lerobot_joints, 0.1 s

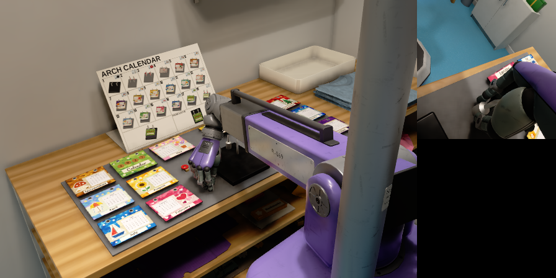R joints 16 79 136 29 -102 -128, 575 -68 28, 0 0 -100, -39 92 0, 11, tips 15 35 122, 24 61 123, 6 60 123, -9 29 73, -16 30 63. Torso joints 687. Base. Camera -244 536 785, 69 -51 -51, -63 -78 -6
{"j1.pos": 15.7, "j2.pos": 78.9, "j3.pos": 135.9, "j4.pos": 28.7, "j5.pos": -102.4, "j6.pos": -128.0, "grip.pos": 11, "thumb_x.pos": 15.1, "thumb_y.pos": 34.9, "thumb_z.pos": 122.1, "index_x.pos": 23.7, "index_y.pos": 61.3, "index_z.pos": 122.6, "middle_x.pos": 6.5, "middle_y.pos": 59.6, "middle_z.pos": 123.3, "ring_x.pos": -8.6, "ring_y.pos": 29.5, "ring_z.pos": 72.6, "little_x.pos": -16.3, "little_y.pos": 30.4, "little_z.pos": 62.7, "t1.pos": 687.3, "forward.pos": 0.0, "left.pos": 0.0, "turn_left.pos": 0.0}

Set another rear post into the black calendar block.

{"j1.pos": 15.7, "j2.pos": 79.1, "j3.pos": 135.8, "j4.pos": 28.7, "j5.pos": -102.5, "j6.pos": -127.9, "grip.pos": 0, "thumb_x.pos": 15.4, "thumb_y.pos": 44.0, "thumb_z.pos": 118.9, "index_x.pos": 22.8, "index_y.pos": 56.8, "index_z.pos": 121.6, "middle_x.pos": 6.1, "middle_y.pos": 53.4, "middle_z.pos": 120.9, "ring_x.pos": -8.6, "ring_y.pos": 28.5, "ring_z.pos": 68.6, "little_x.pos": -15.4, "little_y.pos": 29.7, "little_z.pos": 60.1, "t1.pos": 687.3, "forward.pos": 0.1, "left.pos": 0.0, "turn_left.pos": 0.0}
